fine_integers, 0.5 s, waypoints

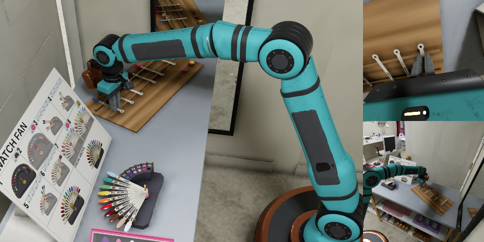R 758 -416 790, 0 0 -100, 61 79 0, 8. Camera 697 738 1729, -11 -74 -66, -99 12 3
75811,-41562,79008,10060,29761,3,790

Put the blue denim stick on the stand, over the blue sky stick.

75033,-39300,84577,10123,29726,-9,0
